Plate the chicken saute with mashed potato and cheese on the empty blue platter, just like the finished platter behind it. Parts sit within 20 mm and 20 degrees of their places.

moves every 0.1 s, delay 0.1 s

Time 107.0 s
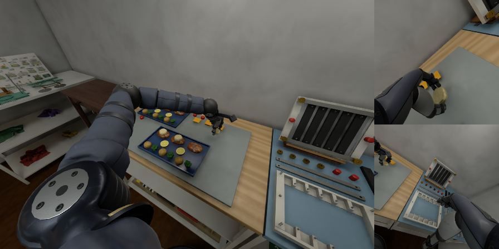C540 R575549257500600500565500576096t515488623i521606624m504606625r487607622l472604602e620520188 L535621380500600501444501417039t515484624i524430626m507430626r490459561l478460555e440554348

L457499471
L459498473
L462499474
L470503479
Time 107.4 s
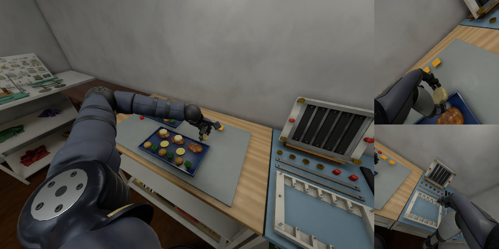C540 R575549257500600500565500576096t515488623i521606624m504606625r487607622l472604602e620520188 L518619368500600501444501417039t515484624i524430626m507430626r490459561l478460555e422555341

L479505485
L489504493
L497502498
hold
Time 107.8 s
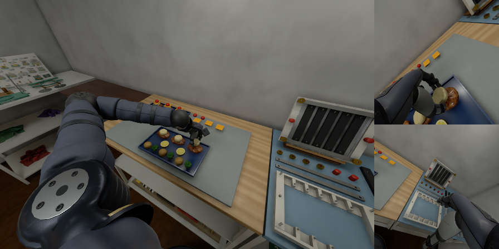C540 R575549257500600500565500576096t515488623i521606624m504606625r487607622l472604602e620520188 L510621362500600500443500418039t515484624i524430626m507430626r490459561l478460555e417556338

hold
L500509500
L500517500e504501503
L500517500e504501502
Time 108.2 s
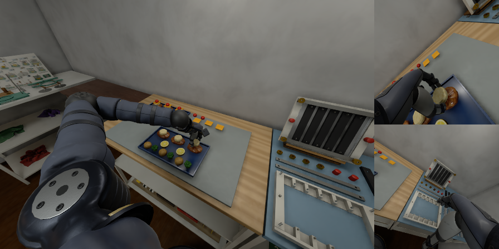C540 R575549257500600500565500576096t515488623i521606624m504606625r487607622l472604602e620520188 L510624362500600500444500417039t515484624i524430626m507430626r490459561l478460555e417557339

L500510500e502501501
L500505500e501501501
L500501500
hold
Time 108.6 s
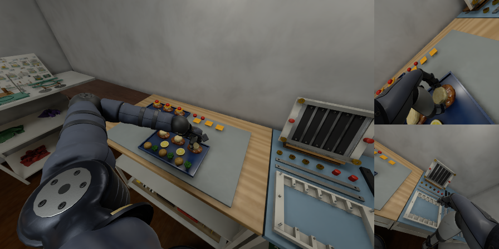C540 R575549257500600500565500576096t515488623i521606624m504606625r487607622l472604602e620520188 L510628362500600500443500418039t515484624i524430626m507430626r490459561l478460555e418558339

hold
L500500500500498500500t500496500
L500500500500497500500t500498500i500501500m500501500
Lt500501500i500499500m500499500
